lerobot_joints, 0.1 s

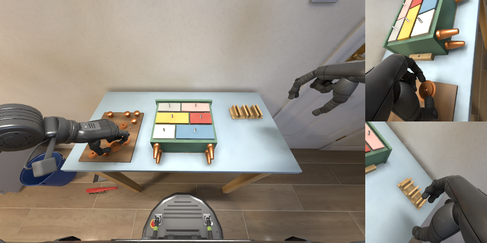R joints 149 88 -109 123 99 -81 19, 379 -344 230, 0 0 -100, 94 33 0, 55, tips 15 12 125, 24 81 125, 6 82 125, -10 40 66, -22 39 59. L joints 64 90 -54 143 91 -55 1, 316 229 80, 0 1 -100, -61 79 0, 17, tips 17 -24 107, 17 -67 108, 7 -45 63, -10 -43 56, -22 -42 51. Torso joints 212. Base. Head 0 46. Camera 131 0 469, 60 0 -80, 0 -100 0
{"right_j1.pos": 149.4, "right_j2.pos": 88.0, "right_j3.pos": -109.3, "right_j4.pos": 123.3, "right_j5.pos": 98.7, "right_j6.pos": -81.4, "right_j7.pos": 18.6, "right_grip.pos": 57, "right_thumb_x.pos": 14.7, "right_thumb_y.pos": 11.7, "right_thumb_z.pos": 124.5, "right_index_x.pos": 23.8, "right_index_y.pos": 81.0, "right_index_z.pos": 125.3, "right_middle_x.pos": 6.1, "right_middle_y.pos": 81.5, "right_middle_z.pos": 125.4, "right_ring_x.pos": -10.0, "right_ring_y.pos": 39.9, "right_ring_z.pos": 66.1, "right_little_x.pos": -21.6, "right_little_y.pos": 38.7, "right_little_z.pos": 59.4, "left_j1.pos": 64.1, "left_j2.pos": 89.5, "left_j3.pos": -54.4, "left_j4.pos": 142.9, "left_j5.pos": 90.9, "left_j6.pos": -55.1, "left_j7.pos": 1.2, "left_grip.pos": 18, "left_thumb_x.pos": 17.0, "left_thumb_y.pos": -23.8, "left_thumb_z.pos": 107.3, "left_index_x.pos": 17.2, "left_index_y.pos": -67.3, "left_index_z.pos": 108.0, "left_middle_x.pos": 6.5, "left_middle_y.pos": -44.6, "left_middle_z.pos": 62.8, "left_ring_x.pos": -10.2, "left_ring_y.pos": -42.7, "left_ring_z.pos": 56.4, "left_little_x.pos": -22.2, "left_little_y.pos": -41.7, "left_little_z.pos": 51.1, "t1.pos": 211.6, "forward.pos": 0.0, "left.pos": 0.0, "turn_left.pos": 0.0, "pan.pos": 0.1, "tilt.pos": 45.9}

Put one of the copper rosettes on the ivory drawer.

{"right_j1.pos": 149.4, "right_j2.pos": 88.0, "right_j3.pos": -109.3, "right_j4.pos": 123.3, "right_j5.pos": 98.6, "right_j6.pos": -81.3, "right_j7.pos": 18.5, "right_grip.pos": 57, "right_thumb_x.pos": 14.8, "right_thumb_y.pos": 11.0, "right_thumb_z.pos": 124.5, "right_index_x.pos": 23.8, "right_index_y.pos": 80.8, "right_index_z.pos": 125.3, "right_middle_x.pos": 6.1, "right_middle_y.pos": 81.6, "right_middle_z.pos": 125.4, "right_ring_x.pos": -10.0, "right_ring_y.pos": 39.8, "right_ring_z.pos": 66.1, "right_little_x.pos": -21.2, "right_little_y.pos": 39.2, "right_little_z.pos": 59.1, "left_j1.pos": 76.8, "left_j2.pos": 79.7, "left_j3.pos": -54.2, "left_j4.pos": 142.1, "left_j5.pos": 93.2, "left_j6.pos": -66.6, "left_j7.pos": 11.9, "left_grip.pos": 3, "left_thumb_x.pos": 17.0, "left_thumb_y.pos": -36.3, "left_thumb_z.pos": 101.6, "left_index_x.pos": 19.5, "left_index_y.pos": -53.2, "left_index_z.pos": 101.5, "left_middle_x.pos": 6.5, "left_middle_y.pos": -44.6, "left_middle_z.pos": 62.5, "left_ring_x.pos": -10.3, "left_ring_y.pos": -42.9, "left_ring_z.pos": 56.2, "left_little_x.pos": -21.8, "left_little_y.pos": -41.6, "left_little_z.pos": 51.5, "t1.pos": 211.8, "forward.pos": 0.0, "left.pos": 0.1, "turn_left.pos": 0.0, "pan.pos": 0.1, "tilt.pos": 45.9}
